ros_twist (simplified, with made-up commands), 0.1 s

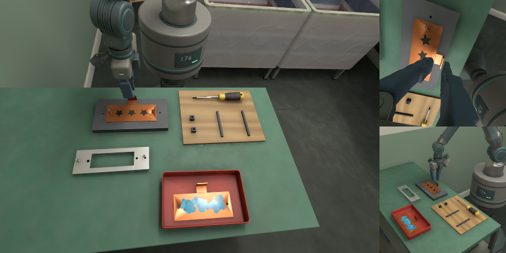R 345 -343 83, -1 0 -100, -92 38 1, 22. Base. Camera 818 -426 604, -41 33 -85, 47 88 11

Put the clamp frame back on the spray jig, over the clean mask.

twist: {linear: {x: 0.130, y: -0.138, z: 0.044}, angular: {x: 0.07, y: 0.18, z: 0.00}}
gripper: {position: 0.045}
cmd_vel: {linear: {x: 0.000, y: 0.000}, angular: {z: 0.00}}
